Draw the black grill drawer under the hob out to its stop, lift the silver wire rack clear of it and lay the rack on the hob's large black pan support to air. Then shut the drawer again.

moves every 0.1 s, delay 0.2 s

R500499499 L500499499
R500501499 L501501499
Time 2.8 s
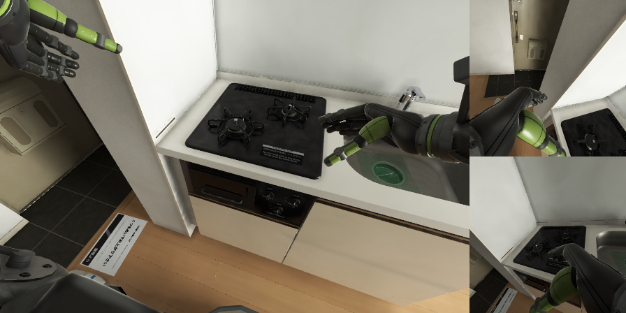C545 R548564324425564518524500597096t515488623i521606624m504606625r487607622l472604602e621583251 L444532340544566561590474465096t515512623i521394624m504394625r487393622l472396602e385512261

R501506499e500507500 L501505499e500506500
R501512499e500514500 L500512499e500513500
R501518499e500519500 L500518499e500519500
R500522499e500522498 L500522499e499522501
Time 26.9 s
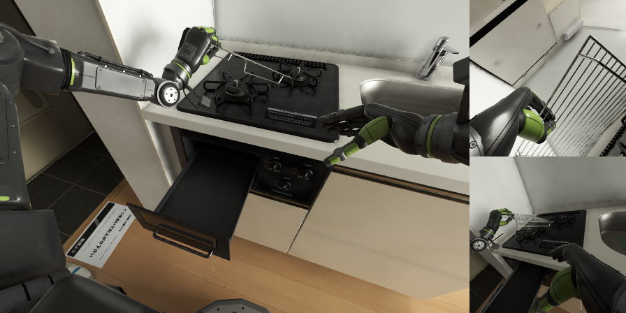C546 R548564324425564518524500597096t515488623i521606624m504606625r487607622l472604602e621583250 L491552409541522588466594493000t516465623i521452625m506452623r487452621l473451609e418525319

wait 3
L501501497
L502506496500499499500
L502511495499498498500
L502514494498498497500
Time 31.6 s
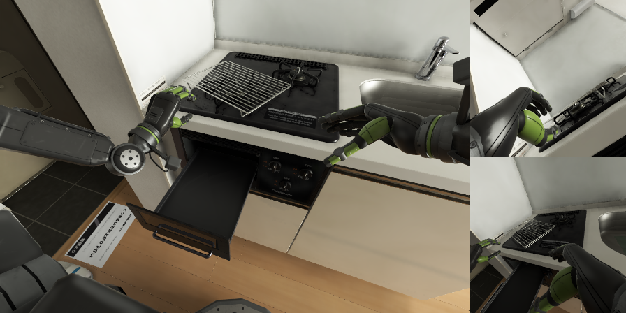C546 R548564324425564518524500597096t515488623i521606624m504606625r487607622l472604602e621583250 L471580369539547579479588458030t515476624i521431625m505431625r487430621l473428609e394530302

L481512459504507498500e492494483
L478512456504507498500
L475513452504507498500
L474512452504507497500
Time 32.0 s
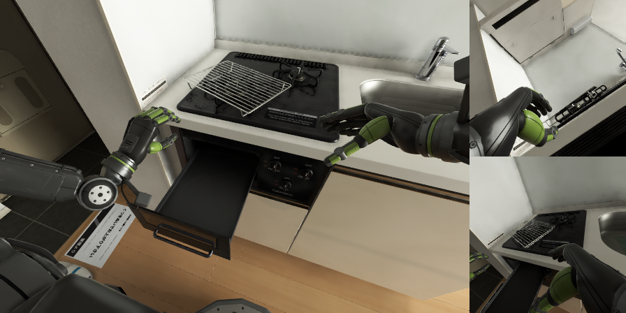C545 R548563324425564518524500597096t515488623i521606624m504606625r487607622l472604602e621582251 L462584352548540578480591465030t515476624i521431625m505431625r487430621l473428609e385534291

L474513451504507497500
L475514452504507498500e500505504
L477517452502505499500
L481520453499503501500
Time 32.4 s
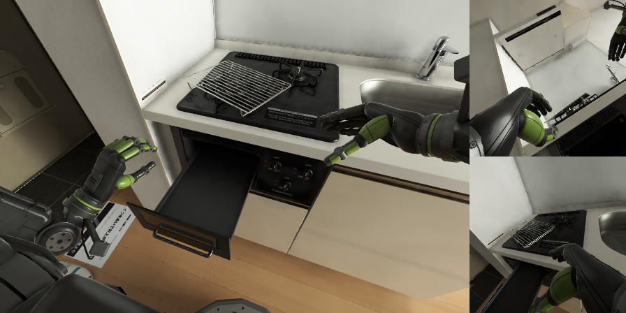C545 R548563324425564518524500597096t515488623i521606624m504606625r487607622l472604602e621582251 L451589332556534576481594473030t515476624i521431625m505431625r487430622l473428609e386530290

L486523454495499504500
L491527455492496506500
L494530455490494507500
L495531457490494508500
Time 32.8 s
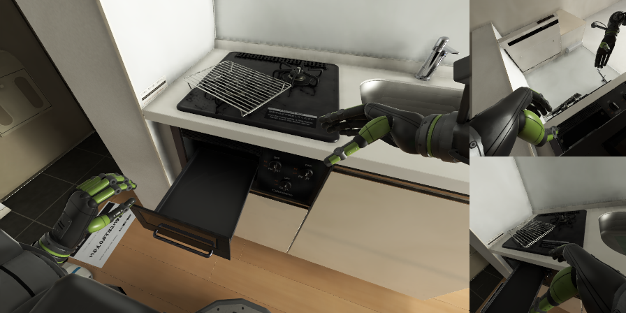C545 R548563324425564518524500597096t515488623i521606624m504606625r487607622l472604602e621583251 L444598312556538574478593469030t515476624i521431625m505431625r487430621l473428609e384536290

L502533464491494507500
L512537473492494505500
L522540483495493504500
L530542491497493503500
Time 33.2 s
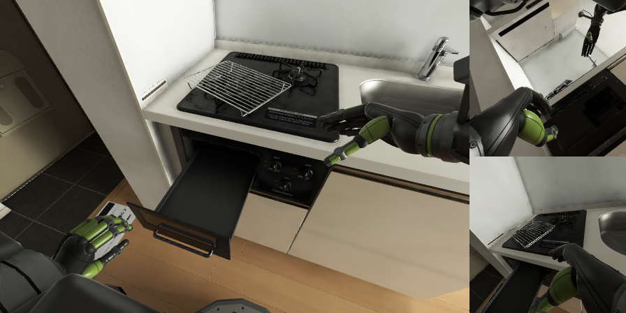C545 R548563324425564518524500597096t515488623i521606624m504606625r487607622l472604602e621583251 L443613295545552573473585455030t515476624i521431625m505431625r487430622l473428609e379550284

L532540499498494501500
L528537504498495501500e507547468
L522530511498497501500
L515521518
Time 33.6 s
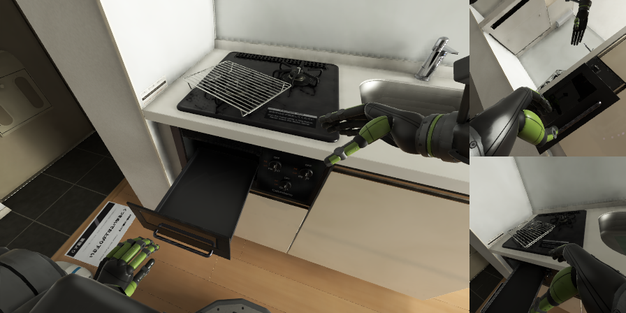C545 R548563324425564518524500597096t515488623i521606624m504606625r487607622l472604602e621583251 L455630292536556575476583450030t515476624i521431625m505431625r487430621l473428609e377573269

L512512525
L511506530
L512502536
L514500542500499500500m499498501
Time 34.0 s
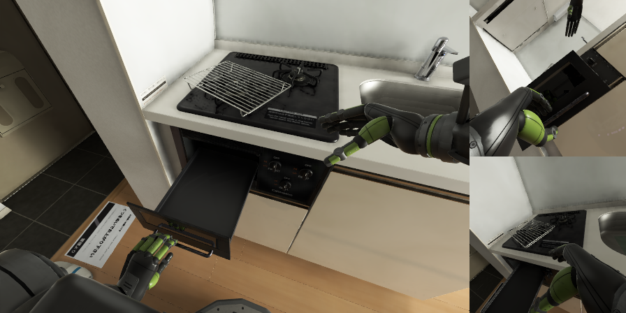C545 R548564324425564518524500597096t515488623i521606624m504606625r487607622l472604602e621583251 L461639301535557575476582448030t515476624i521431625m505431625r487430621l473428609e380584263

L516499547
L517498549
L518498550m500497502
L518498550i501499501
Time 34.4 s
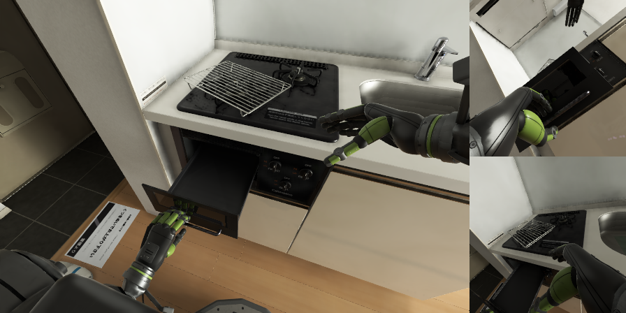C545 R548564324425564518524500597096t515488623i521606624m504606625r487607622l472604602e621583251 L467640319534557575476582448029t515476624i521431625m504433624r487430622l473428609e383588267

L517499550m500496502
L517499549e515515518
L517498547m500496501
L516498545
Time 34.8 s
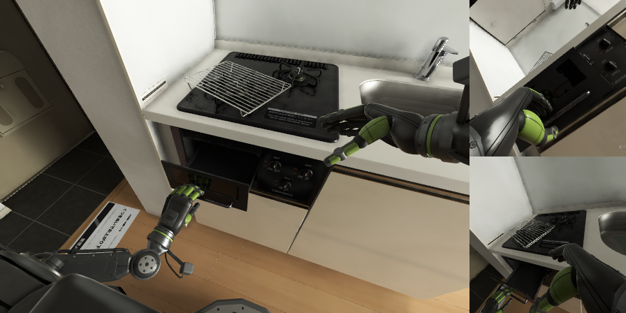C545 R548564324425564518524500597096t515488623i521606624m504606625r487607622l472604602e621583251 L475640340534557575476582448030t515476624i521431626m504432626r487430621l473428609e388595273

L514498538i499500499
L511499530m500496500
L508499522
L506499517m499496501
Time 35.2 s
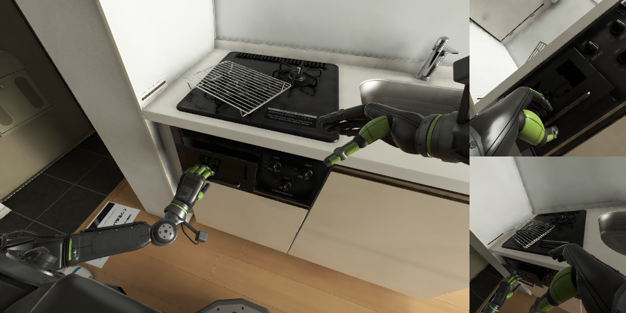C545 R548564324425564518524500597096t515488623i521606624m504606625r487607622l472604602e621583251 L481639358534557575476582448030t515476624i521431625m504431626r487430621l473428609e395601280

L504499512
L503499507
Lm500499500
L500500501t500503500i500497500m501495501r500498500l500497500
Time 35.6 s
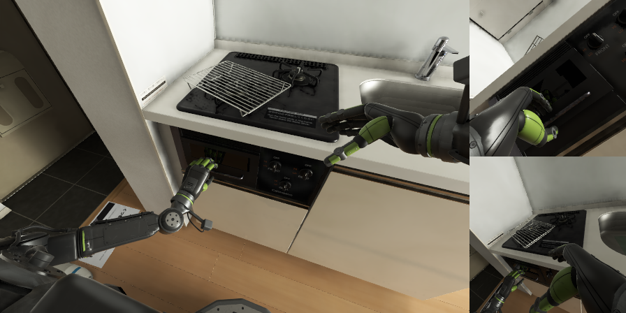C545 R548564324425564518524500597096t515488623i521606624m504606625r487607622l472604602e621583251 L484639365534557575476582448030t515476624i521431625m503430625r487430621l473428609e399604283

L498499498t500508500i500492501m501488501r500493500l500493500
L494497492i500493500m501487501l500493500
L488494483m500488500
L481491474m500497500
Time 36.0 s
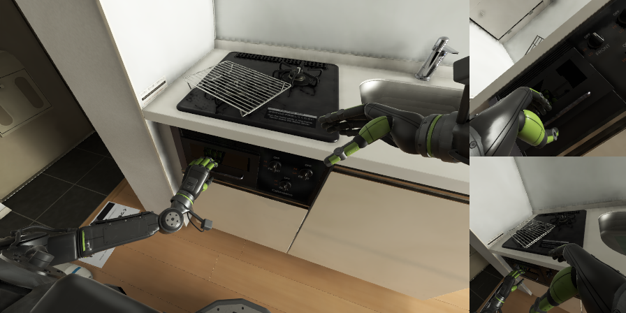C545 R548564324425564518524500597096t515488623i521606624m504606625r487607622l472604602e621583251 L483639364534557575476582448040t515480624i521426626m504425625r487426622l473423609e399604283

L477486468500502500500t500512500i500488500m500491499r500487500l500488500
L474481465500504500500t500513500i500487500m500493500
L473478464500504500500t500510500
L475478466500504500500l500498499
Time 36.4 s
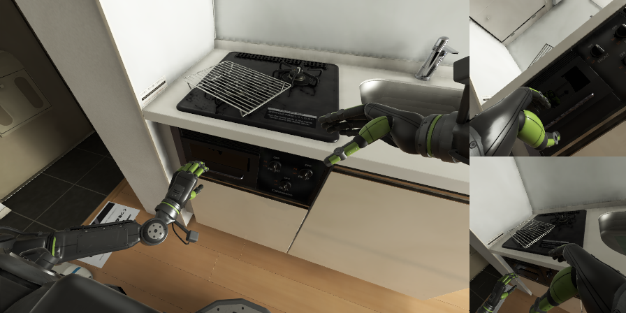C545 R548564324425564518524500597096t515488623i521606624m504606625r487607622l472604602e621583251 L475634353535557574475582448059t515489625i521417625m504414625r487416622l472413610e391596279

L480482473500504500500
L487487481500503500500
L493492490500502500500
hold
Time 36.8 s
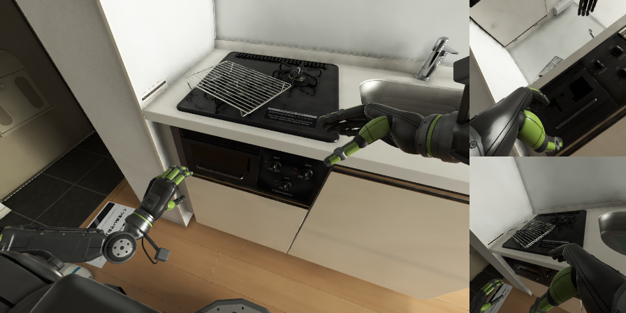C545 R548564324425564518524500597096t515488623i521606624m504606625r487607622l472604602e621583251 L465626340540557572472582450070t515496625i521411625m504411625r487411622l473412609e380576278

L500499499
hold
hold
hold
L501500500
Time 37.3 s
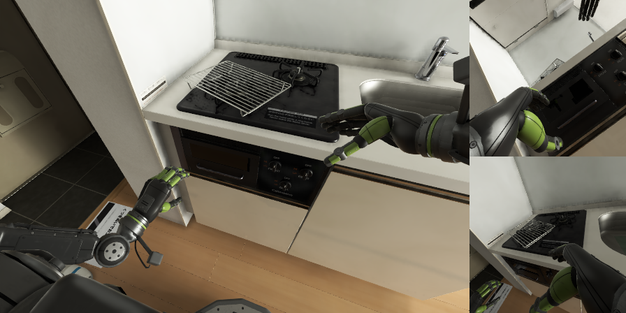C545 R548564324425564518524500597096t515488623i521606624m504606625r487607622l472604602e621583251 L464625338540557571472582450070t515496625i521411625m504411625r487411622l473412609e379571278

L501501501
hold
hold
hold
hold
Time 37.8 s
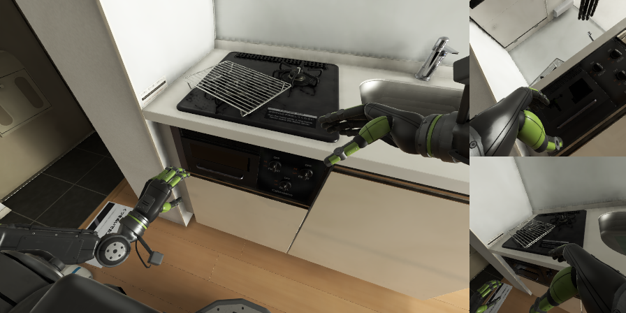C545 R548564324425564518524500597096t515488623i521606624m504606625r487607622l472604602e621583251 L464626338540558571472582450070t515496625i521411625m504411625r487411622l473412609e379572278

hold
hold
hold
hold
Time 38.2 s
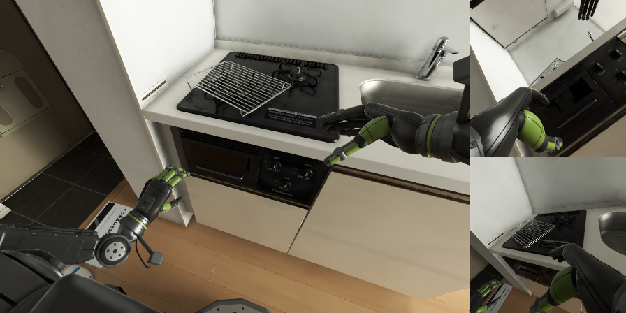C545 R548564324425564518524500597096t515488623i521606624m504606625r487607622l472604602e621583251 L464626338540557571472582450070t515496625i521411625m504411625r487411622l473412609e379572278

hold
hold
